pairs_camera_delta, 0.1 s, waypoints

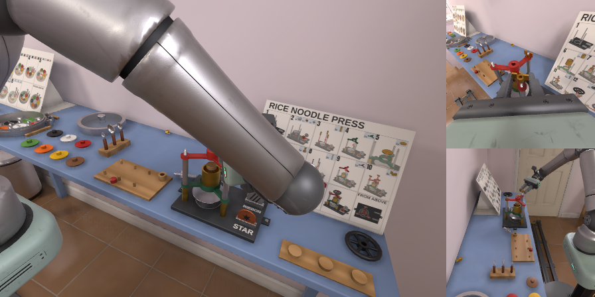R 19 24 514, -35 -13 93, 93 -10 34, 34. Base. Camera 490, 9 -85 -51

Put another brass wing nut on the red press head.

position x=-1 y=+12 z=+7 rotation rx=-0.5 ry=+0.0 rz=+0.0 grip=-34
